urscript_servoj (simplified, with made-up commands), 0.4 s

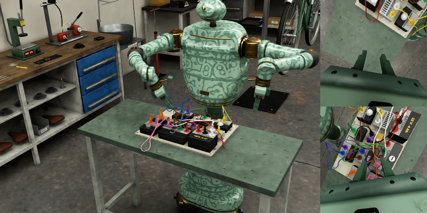R joints 88 24 -89 79 -96 97 75, 465 -49 1047, -32 37 -87, 78 62 -3, 40. L joints 88 85 -80 118 130 -104 -8, 374 386 1089, 6 -16 -99, -96 -28 -1, 40. Torso joints 396. Base. Camera 1938 888 1877, -75 -50 -43, -54 84 -5
right: servoj([1.5385, 0.4258, -1.5489, 1.3848, -1.6835, 1.7010, 1.3026])
right: rq_move(162)
left: servoj([1.5368, 1.4817, -1.3904, 2.0550, 2.2643, -1.8153, -0.1420])
left: rq_move(162)
set_torso([0.396])
set_base([0.000, 0.000, 0.0000])

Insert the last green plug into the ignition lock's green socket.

right: servoj([1.6112, 0.7566, -1.5165, 1.7761, -1.7476, 1.6992, 1.6757])
left: servoj([1.5373, 1.4814, -1.3903, 2.0562, 2.2639, -1.8168, -0.1398])
set_base([0.000, 0.000, -0.0002])
